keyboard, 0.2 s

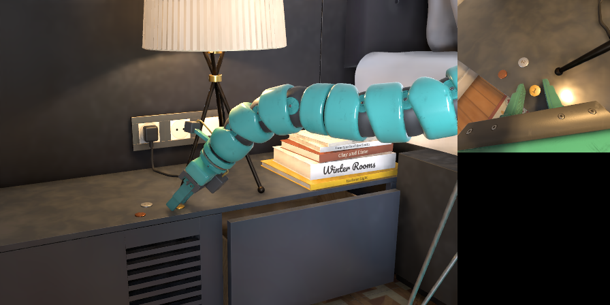R -109 365 1013, -61 75 26, 39 0 92, 36. Camera 380, 0 25 97, 100 1 0

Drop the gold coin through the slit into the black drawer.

> x16
